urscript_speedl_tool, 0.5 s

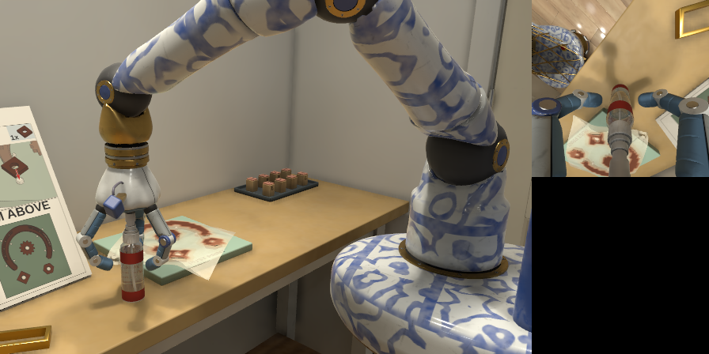R -188 322 693, 0 100 0, -89 0 45, 55, tips 0 -36 137, 31 18 137, -31 18 137. Base. Camera 383, 1 26 97, 100 -3 0

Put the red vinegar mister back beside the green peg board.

speedl(in_tool([0.000, 0.001, -0.039, 0.00, 0.00, 0.00]), a=5)
rq_move(155)
set_thumb([0.000, 0.000, 0.000])
set_index([0.000, 0.000, 0.000])
set_middle([0.000, 0.000, 0.000])
set_base([0.000, 0.000, 0.000])
